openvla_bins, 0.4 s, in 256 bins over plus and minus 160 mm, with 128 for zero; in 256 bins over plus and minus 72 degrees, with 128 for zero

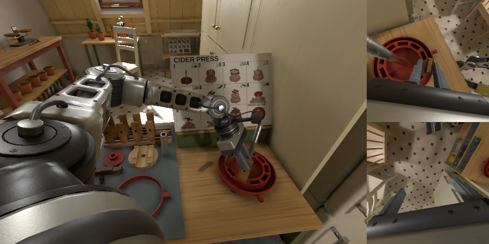R 433 151 -18, 0 80 60, -62 -47 63, 110. L 196 126 546, 51 82 26, -49 52 -70, 25. Base. Head 52 37. Camera 568, 0 -80 -60

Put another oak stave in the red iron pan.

128 128 128 128 128 128 255 126 120 124 128 128 128 56 128 128 128 128 128
